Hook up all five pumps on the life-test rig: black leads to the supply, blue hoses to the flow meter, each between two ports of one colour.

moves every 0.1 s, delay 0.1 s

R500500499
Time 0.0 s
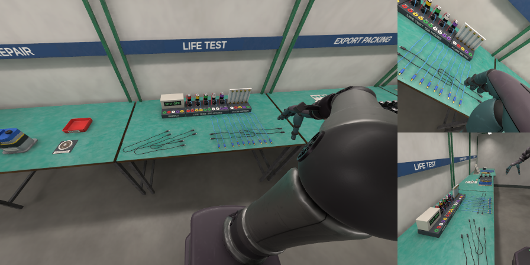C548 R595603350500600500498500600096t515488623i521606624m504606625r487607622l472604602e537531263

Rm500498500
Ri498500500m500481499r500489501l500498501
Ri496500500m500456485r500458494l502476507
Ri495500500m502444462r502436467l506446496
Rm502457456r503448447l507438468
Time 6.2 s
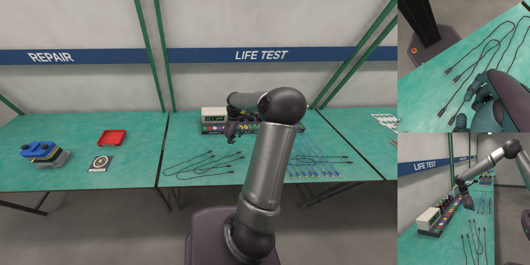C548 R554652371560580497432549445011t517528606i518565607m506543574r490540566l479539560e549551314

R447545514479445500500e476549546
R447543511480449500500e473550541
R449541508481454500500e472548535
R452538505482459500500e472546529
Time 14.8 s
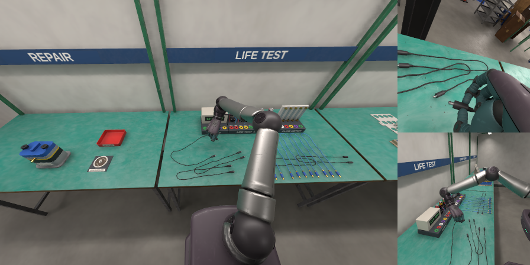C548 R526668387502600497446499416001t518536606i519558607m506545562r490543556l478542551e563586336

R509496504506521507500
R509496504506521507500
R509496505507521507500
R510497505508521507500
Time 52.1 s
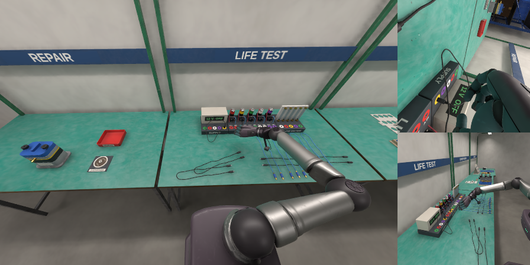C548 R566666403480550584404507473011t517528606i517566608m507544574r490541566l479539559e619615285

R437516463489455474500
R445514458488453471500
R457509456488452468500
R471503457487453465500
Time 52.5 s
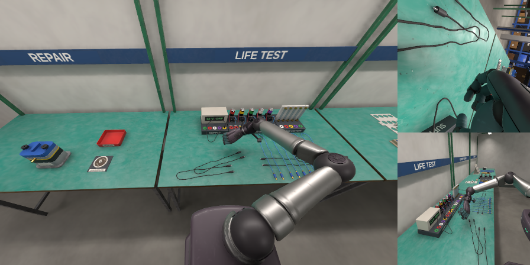C548 R543673391459568560436525427011t517528606i517566608m507544574r490541566l479539559e609601303

R490497463486457462500
R514492473485465457500
R535485486487473454500e438459530
R545473496490480453500e439461522
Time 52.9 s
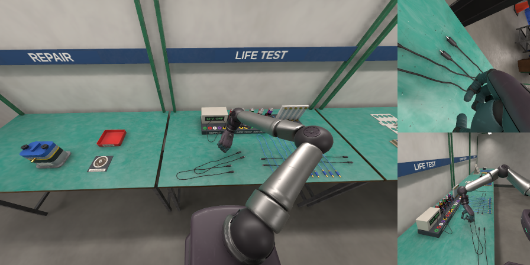C548 R538674376472592527494526404011t517528606i517566608m507544574r490541566l479539559e591585319

R544461503493485455500e443464515
R538453506495489459500e448469509
R529451507497493465500e456475505
R521455507499496472500e465481502
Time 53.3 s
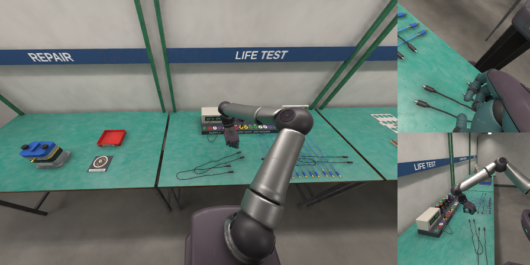C548 R555663375519597515525510404011t517528606i517566608m507544574r490541566l479539559e572572325

R514464505500497479500e474486501
R509476503501498487500
hold
R502495500
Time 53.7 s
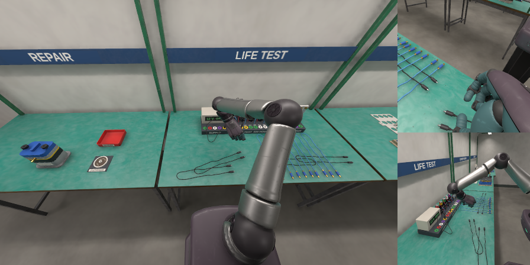C548 R562650378544588515531500405011t517528606i517566608m507544574r490541566l479539559e562566325

hold
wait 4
R501501498
hold
hold
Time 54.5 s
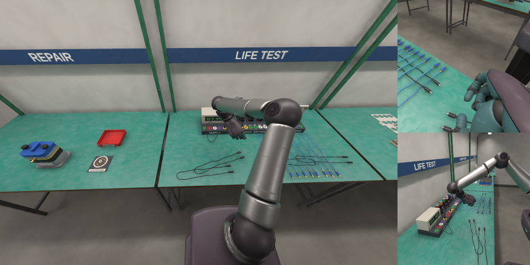C548 R562649378546588516532500405011t517528606i517566608m507544574r490541566l479539559e561566325

hold
R501513499
R501528499
R501543499
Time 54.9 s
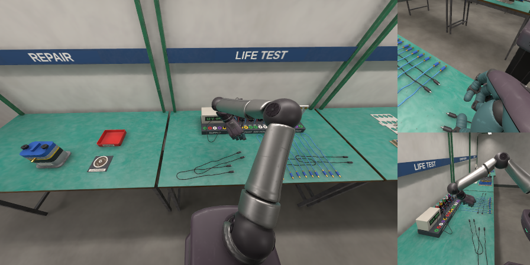C548 R562651378546588516532500405011t517528606i517566608m507544574r490541566l479539559e561566326

R501550500500501499500
R500554499
R500555499e501534519
R500550499
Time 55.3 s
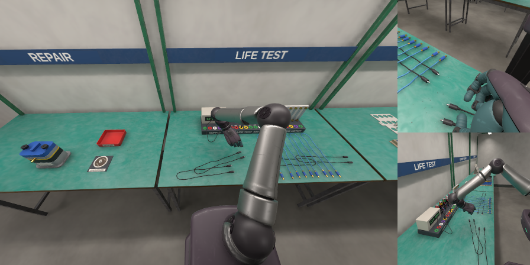C548 R562669378547587515531500405011t517528606i517566608m507544574r490541566l479539559e561575331

R501543499
R500533499
R500525499
R501514499
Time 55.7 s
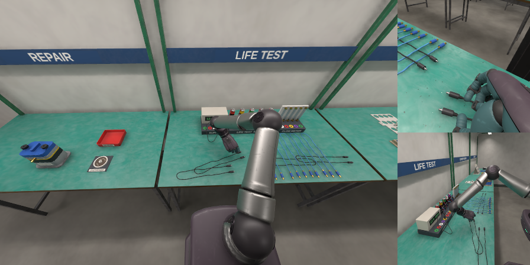C548 R562683378547587515531500405011t517528606i517566608m507544574r490541566l479539559e561585336

R501506499
hold
hold
R511507501500497500500
R520515503500495500500
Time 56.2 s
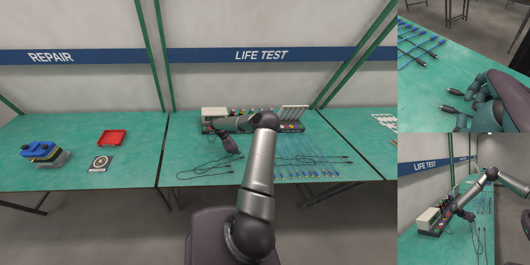C548 R563686378547587515531500405011t517528606i517566608m507544574r490541566l479539559e561587338

R521525502500495500500
R514529502
R507526500e503521506
R502521500
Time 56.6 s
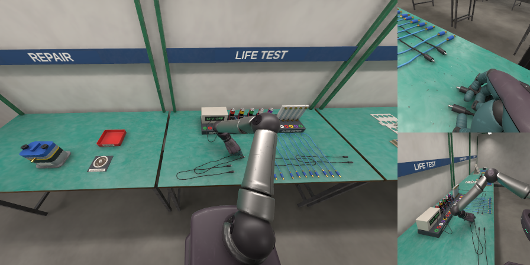C548 R569693379546587517535500406011t517528606i517566608m507544574r490541566l479539559e562591338

R501512499
hold
Rt500500501
Rt500504501i500496501
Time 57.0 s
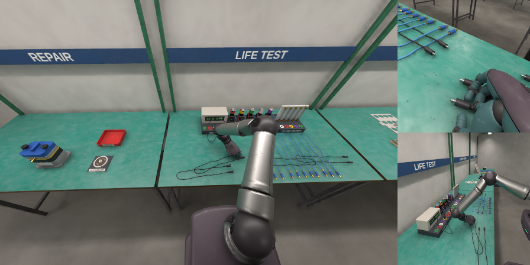C548 R569698379546587517536500407011t517529606i518566607m507544574r490541566l479539559e563595340

hold
hold
Rt500503500i501495500
Ri501495500
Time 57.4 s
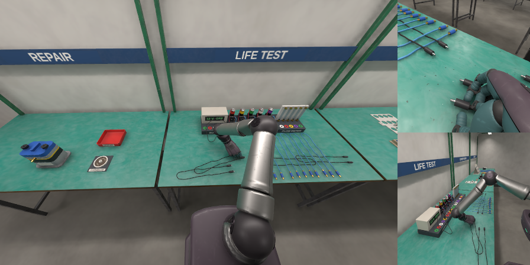C548 R569698379546587517536500407008t518531607i518564608m507544574r490541566l479539559e563595340

Rt500499500i501495500
Rt499497500i500495500
Ri500495500
Ri500495500
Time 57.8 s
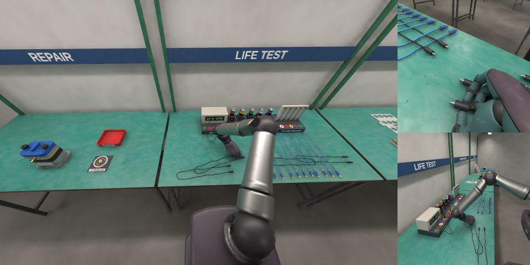C548 R569698379546587517536500407007t518531606i518561608m507544574r490541566l479539559e563595340

hold
Ri500495501
hold
Rt500502500i500498499r500500499
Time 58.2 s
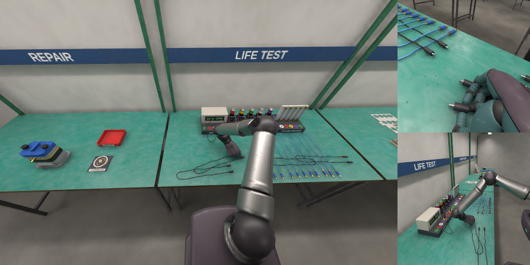C548 R569698379546587517535499407006t518530606i518558608m507544574r490541566l479539559e563595340

Rt501508497i502493496m500500498r500500497l500501498
Rt501514495i502488493m500500497l501500497
Rt501513495i502488494m500500497r500500497l501501497
Rt500513495m500500497r500500497l501501498
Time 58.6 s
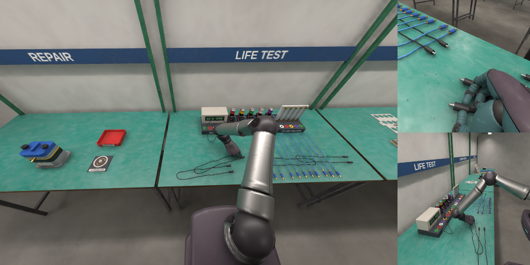C548 R569698379546587517536500407002t519533605i519556606m507544572r490541564l479539557e563595340

Ri502488494m500500497l501501498
Rt500513494i500487493m500500497r500500497l500500498
Rt500513493i500486492m500500497r500500497l500500498
hold
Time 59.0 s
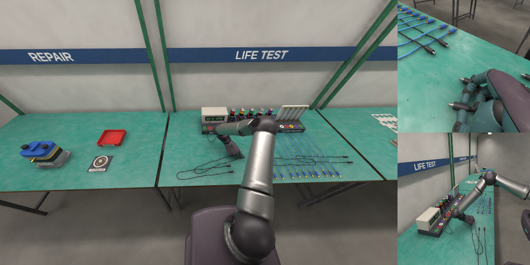C548 R569698379546587518536500407001t519534606i521556608m507544568r490541561l479540555e563595340

Rm500500497r500501497l500501498
R500499498
R499493498t501513493m500500497l500501498
R499483498m500501498r499501498l500501499
